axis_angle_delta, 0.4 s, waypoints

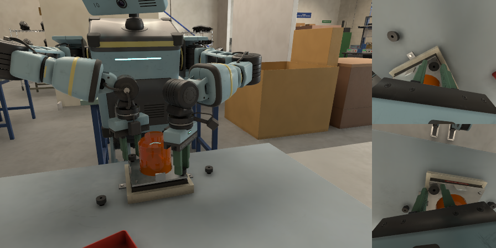R 393 -65 74, 0 0 -100, -37 93 0, 33. L 521 63 73, 0 0 -100, 75 -66 0, 33. Base. Camera 1122 -93 404, -91 26 -31, 27 96 -1

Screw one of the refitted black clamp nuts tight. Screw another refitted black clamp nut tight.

right position: 0.0 0.0 -0.1; rotation: 0.00 0.00 1.00 42.0; gripper: 0.0
left position: 0.0 0.0 0.0; rotation: 0.00 0.00 1.00 42.1; gripper: 0.0
base: 0.1 0.0 0.0
